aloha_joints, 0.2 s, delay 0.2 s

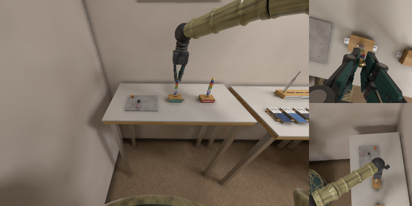R joints 140 19 36 88 -38 -70 36, 801 -122 180, 0 0 -100, -2 -100 0, 13. Torso joints 537. Camera 136 3 498, 78 2 -62, 3 -100 0
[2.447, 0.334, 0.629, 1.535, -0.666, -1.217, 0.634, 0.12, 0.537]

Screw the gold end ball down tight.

[2.526, 0.198, 0.432, 1.534, -0.438, -1.132, 1.371, 0.00, 0.537]
